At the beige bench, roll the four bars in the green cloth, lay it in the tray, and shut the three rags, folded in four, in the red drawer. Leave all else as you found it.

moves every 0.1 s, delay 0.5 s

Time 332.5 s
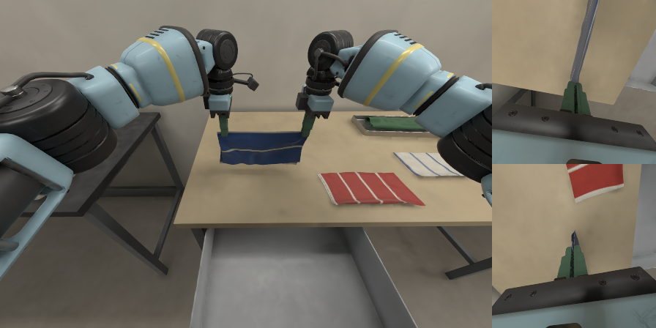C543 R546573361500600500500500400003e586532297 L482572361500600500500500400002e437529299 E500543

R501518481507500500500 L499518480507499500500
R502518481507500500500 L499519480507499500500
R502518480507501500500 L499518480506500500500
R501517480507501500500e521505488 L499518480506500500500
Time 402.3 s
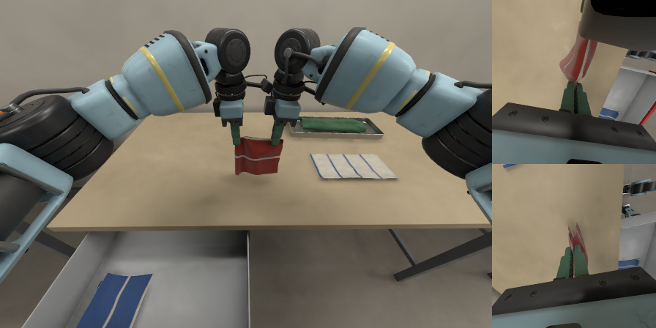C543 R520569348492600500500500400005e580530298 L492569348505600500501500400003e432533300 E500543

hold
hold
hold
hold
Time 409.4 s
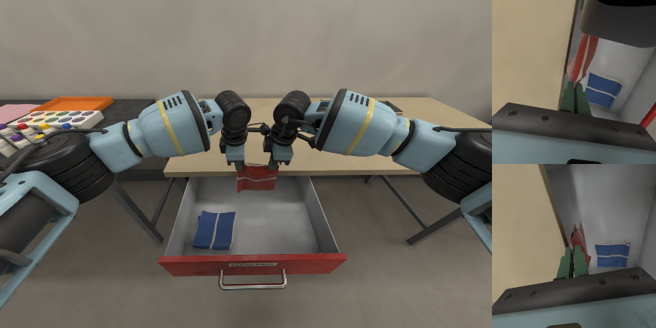C543 R521599351491598519501519402005e589545296 L493599351504598519501518402003e425548300 E500543

R500525500507500500500 L500525501507500500500
R500521493505500500500e505508497 L500521492505500500500
R501516485503500500500e508505496 L500516484503500500500
R501512479e510505495 L500513478
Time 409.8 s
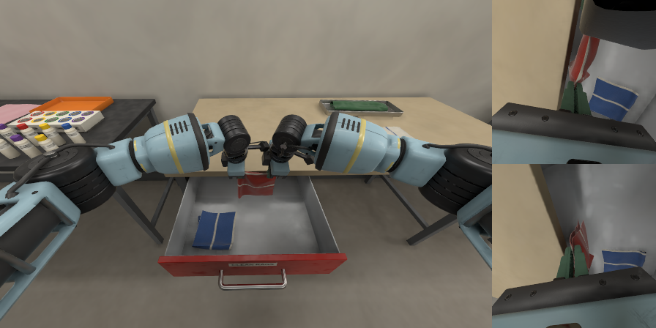C543 R521611353491595529501529404005e591551295 L493611352504595529501529404003e423555299 E500543

R501512475e509506495 L500511476
R500513475498500500500e507506496 L499512476498500500500
R500514477 L500514476
R500514477498500500500 L500515477497500500500
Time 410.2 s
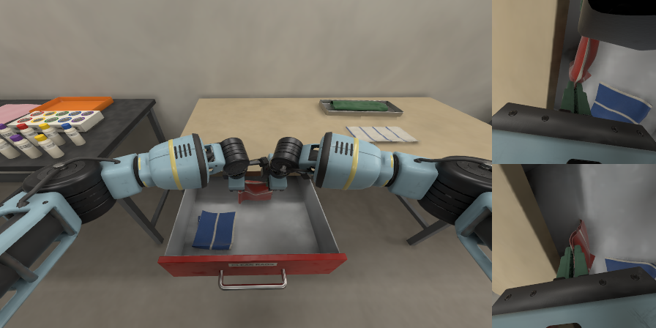C543 R521620350491593537501537407005e593555294 L493620349504593537501537407003e421560297 E500543

R501515477497500500500e505514494 L500515478497500500500
R501516478496500500500e505521492 L500515478497500500500
R500516478496500500500e504523491 L500517477496500500500
R500517477495500500500e503524491 L500518477495500500500
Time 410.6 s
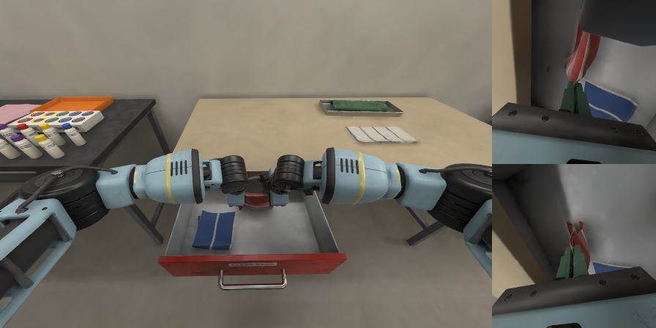C543 R521626339491593535501536407005e596558292 L493626339504593536501536407003e418564296 E500543

R500517478495500500500e502524490 L500517478494500500500e499507498
R500517478494500500500e501522490 L500517477493500500500
R500515479493500500500e501515493 L500515478493500500500
R501515478492500500500 L500515478492500500500
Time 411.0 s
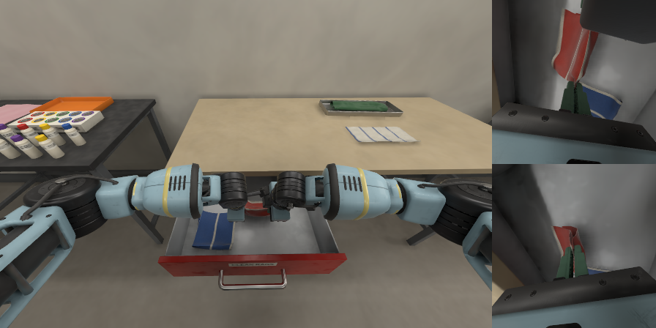C543 R522633329491595530501531405005e598567289 L493633329504595531501531405003e417568294 E500543

R500514478491500500500 L500513478491500500500
R500511481492500500500 L500510481492500500500
R500508485493500500500 L500508485493501500500
R500505490495500499500 L500505490495501500500
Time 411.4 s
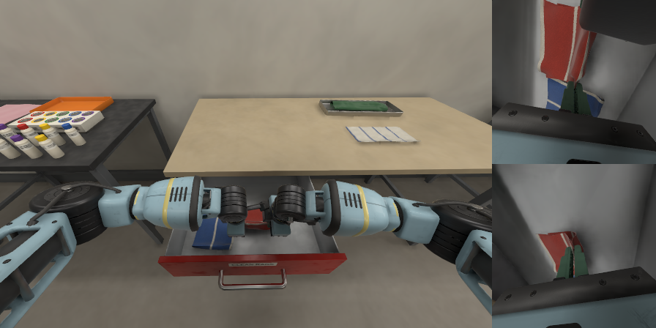C543 R521640319491597522501522402005e599576285 L493640319504598522501522402003e416572293 E500543

R500503494497500499500 L500503494497500500500
R500501497498500500500
L500500499
hold
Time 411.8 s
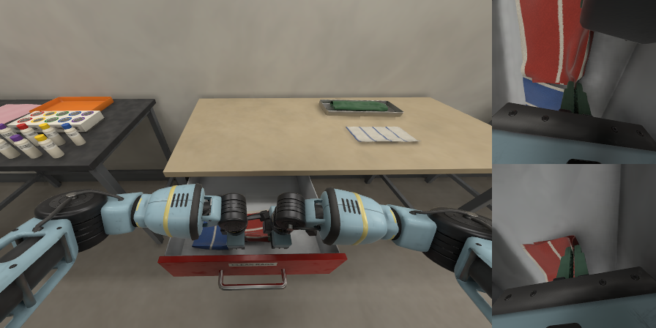C543 R522645311490599510501510401005e599578283 L493645310504599510501510400003e416575292 E500543

hold
R500500500500500500513 L500500500500500500515
hold
hold
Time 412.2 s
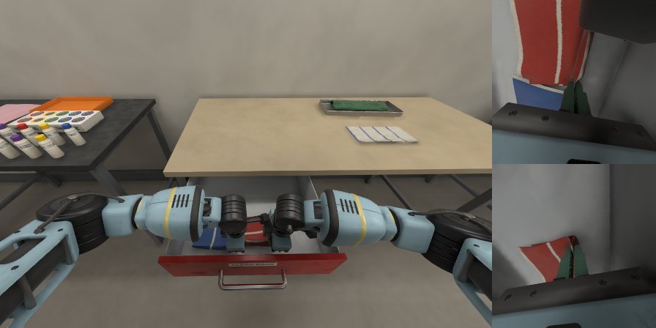C543 R522645309491599507501507400005e599579283 L493645309504600507501507400003e416576291 E500543

hold
hold
hold
hold
hold
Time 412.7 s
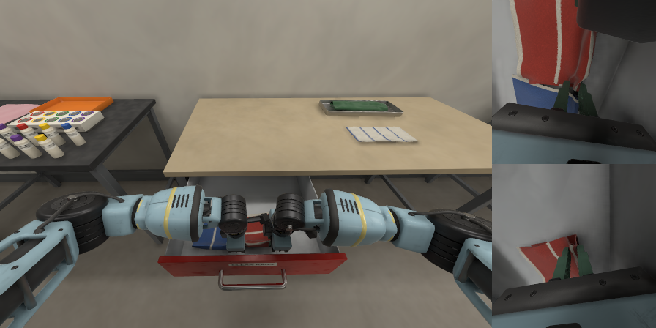C543 R522645309491599507501507400018e599579283 L493645309504600507501507400018e416576291 E500543

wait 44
R500499498498500500500 L500499498498500500500
R500498496496500500500 L500498496496500500500
R500496495494500500500 L500496495494500500500
R500493493492500500500 L500493493492500500500
R501485492492500500500 L500485493491500500500
R501477494493500500500 L500477494493500500500
R500472498e501485506 L500471498
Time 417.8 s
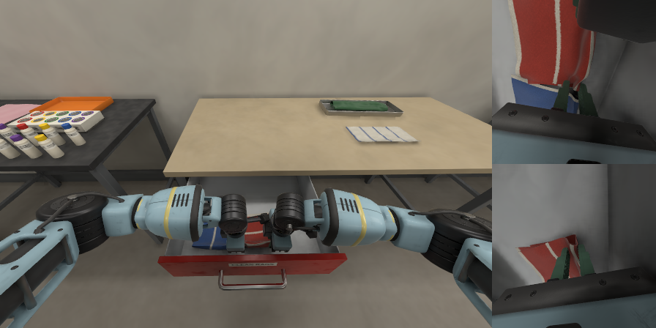C543 R522645308491600504501504400018e599579283 L493645308504600504501504400018e416576291 E500543

R500469501501500499506 L500469502501500500506
R500468505503500500500 L499469505502500500500
R500469507502500500500 L500469507502500500500e499481506
R500469509502499500500 L500469509502500501500
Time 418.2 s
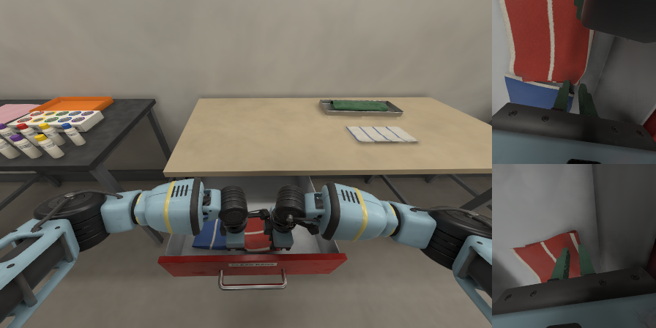C543 R522638305491599493501493400018e599576285 L493639305504600493501493400018e416573292 E500543

R500469510502499500500 L500469511502500501500
R500470511502500500500 L500469512502500500500
R499470512502500500500 L500470511502500500500
R500474510502500500500 L500474510502500500500
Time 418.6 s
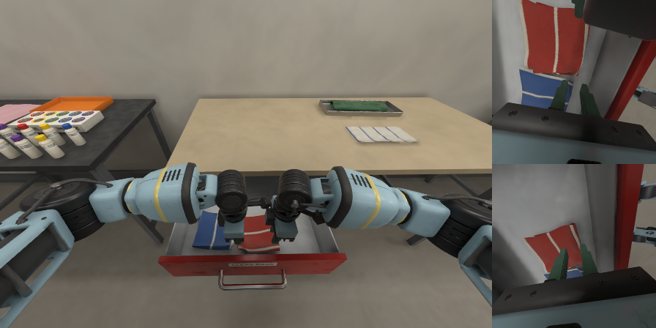C543 R522625307491599495500495400024e600569287 L493625307505600495501495400024e415566294 E500543

R500479508502500500500 L500479508502500500500
R500485506 L500486506
R500490504 L500491504
L500495502
